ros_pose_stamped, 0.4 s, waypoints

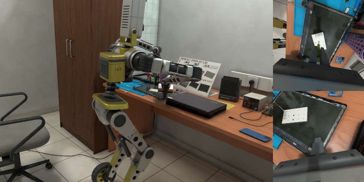R 406 45 772, 37 50 -78, 79 -61 -2, 0. L 410 204 896, -1 3 -100, 96 27 0, 10. Base. Camera -671 -1324 1320, 49 82 -29, 86 -50 4
right_pose: {position: {x: 0.4064, y: 0.0454, z: 0.7716}, orientation: {x: -0.849, y: -0.411, z: -0.295, w: 0.155}}
right_gripper: {position: 0.0000}
left_pose: {position: {x: 0.4100, y: 0.2039, z: 0.8957}, orientation: {x: -0.603, y: -0.798, z: -0.008, w: 0.014}}
left_gripper: {position: 0.0102}
base: {forward: 0.0000, left: 0.0000, turn_left: 0.000}

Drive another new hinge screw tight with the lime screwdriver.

right_pose: {position: {x: 0.4069, y: 0.0462, z: 0.7699}, orientation: {x: -0.849, y: -0.411, z: -0.294, w: 0.154}}
left_pose: {position: {x: 0.4206, y: 0.1930, z: 0.8955}, orientation: {x: -0.493, y: -0.870, z: -0.008, w: 0.009}}
left_gripper: {position: 0.0002}
base: {forward: -0.0001, left: 0.0000, turn_left: 0.000}
